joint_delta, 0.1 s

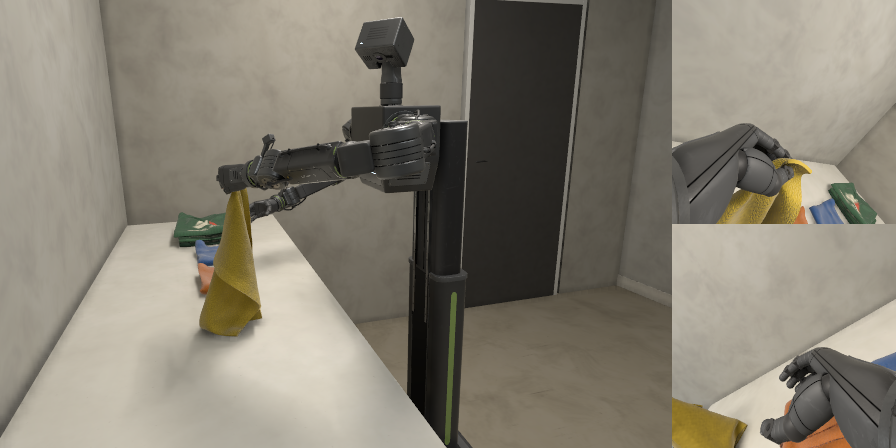R joints -37 58 11 103 161 -32 -30, 410 -329 1021, 25 95 -21, 97 -26 0, 48, tips 12 9 104, 18 70 105, 3 69 105, -11 70 102, -23 72 92. L joints 89 63 -99 116 136 -4 29, 512 74 1211, -9 -96 -26, -100 9 0, 0, tips 14 -41 101, 19 -53 107, 5 -48 105, -10 -42 103, -23 -43 92. Torso joints 843. Base. Camera 589 1270 1372, -27 -93 -24, -96 28 -2

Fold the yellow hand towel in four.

R500500500500500500500501t500501500i499500500m500499500r500499500l500500500 L501500499500500501500500t505471479i497528487m499512494r500500500l500499500 B500500500
